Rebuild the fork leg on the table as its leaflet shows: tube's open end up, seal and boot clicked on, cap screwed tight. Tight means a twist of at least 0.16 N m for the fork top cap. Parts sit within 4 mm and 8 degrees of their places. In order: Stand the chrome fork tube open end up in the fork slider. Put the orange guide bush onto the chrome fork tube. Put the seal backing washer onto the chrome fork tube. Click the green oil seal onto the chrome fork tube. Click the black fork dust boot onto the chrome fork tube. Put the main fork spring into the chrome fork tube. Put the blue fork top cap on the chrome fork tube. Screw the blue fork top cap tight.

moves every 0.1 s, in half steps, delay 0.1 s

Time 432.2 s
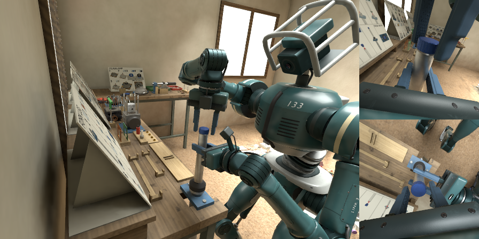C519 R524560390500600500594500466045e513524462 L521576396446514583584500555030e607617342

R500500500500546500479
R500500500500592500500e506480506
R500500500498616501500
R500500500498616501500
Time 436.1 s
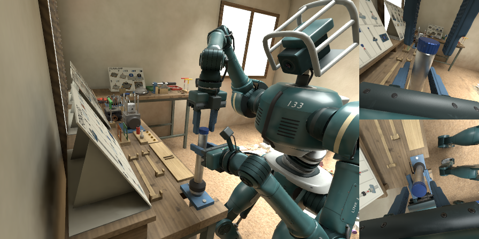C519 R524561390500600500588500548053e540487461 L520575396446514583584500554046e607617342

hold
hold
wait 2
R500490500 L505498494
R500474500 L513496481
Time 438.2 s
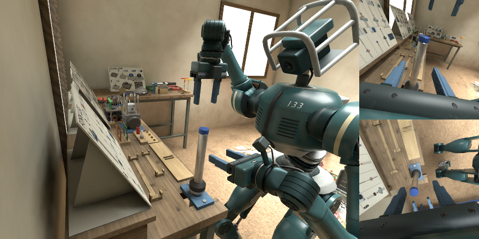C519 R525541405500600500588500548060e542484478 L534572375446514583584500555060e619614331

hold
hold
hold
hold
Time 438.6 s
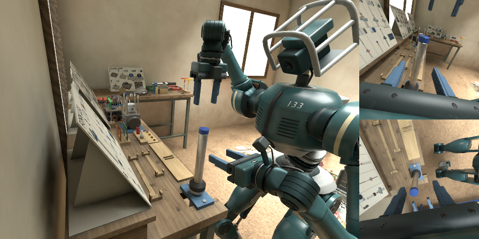C519 R525541405500600500588500548060e542484478 L534572375446514583584500555060e619614331

hold
hold
hold
hold
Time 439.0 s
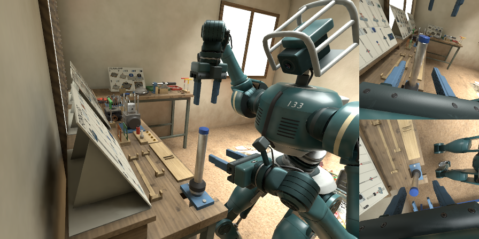C519 R525541405500600500588500548060e542484478 L534572375446514583584500555060e619614331

done
